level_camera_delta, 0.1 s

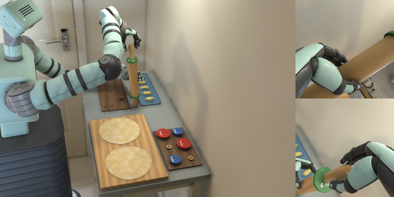R -57 629 1350, 8 100 5, 81 -9 58, 38, tips 13 14 105, 18 65 105, 3 65 106. L -41 800 1364, -11 -26 -96, -99 7 10, 39, tips 15 -13 105, 18 -64 105, 3 -64 106. Base. Camera 979, 2 56 83, 100 -3 0

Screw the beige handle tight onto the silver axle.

R501501500496450498501t500500500i500500500m500500500 L500502501500500501485t501475494i499514497m500510497 B500500500
